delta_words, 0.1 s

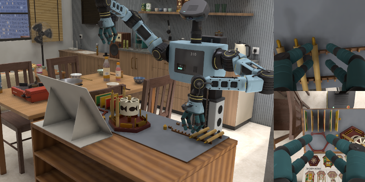R -157 171 1759, 12 98 13, 73 0 -69, 24, tips 19 -20 131, 19 20 131, -19 20 131, -19 -20 131. L 266 532 1344, -8 100 -5, -67 -2 75, 24, tips 19 20 131, 19 -20 131, -19 -20 131, -19 20 131. Base. Camera 590, 0 25 97, 100 -2 0

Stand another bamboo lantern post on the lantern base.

R right 0i500500500m500500500r500501500 L right 16 down 7 tipaway 2 ccw 4 tipright 4t500499501i500500500m500500500r500500500 B500500500
